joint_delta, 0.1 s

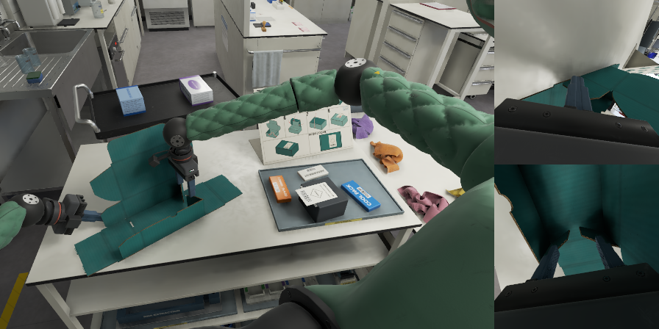R joints 86 13 -107 83 87 -71 -34, 799 119 88, 1 1 -100, 96 27 1, 66. L joints 59 61 -82 84 131 -47 9, 814 391 38, 20 -74 -64, 17 -62 77, 0. Torso joints 816. Base. Camera 44 235 774, 72 -32 -62, -39 -92 2

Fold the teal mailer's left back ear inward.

R492497495492499502497502 L508529475581422562555501 T499 B500500499
